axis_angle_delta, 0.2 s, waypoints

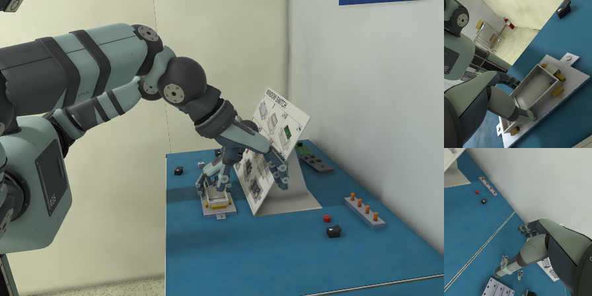R 516 -224 253, 0 0 -100, 100 0 0, 81, tips 13 -10 103, 18 89 104, 3 90 105, -11 90 102. L 495 204 28, 0 1 -100, 100 0 0, 63, tips 13 -1 105, 20 -77 106, 5 -77 106, -8 -36 47. Base. Camera 410 -753 517, 11 93 -35, 99 -14 -6

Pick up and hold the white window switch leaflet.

right position: 0.0 -0.1 0.0; rotation: -0.38 -0.92 -0.01 0.1
left position: 0.0 0.0 0.1; gripper: 6.9; thumb: 0.0 0.3 0.0; index: 0.0 -0.3 0.0; middle: 0.0 -0.3 0.0; ring: 0.0 0.1 0.3
base: 0.0 0.0 0.0
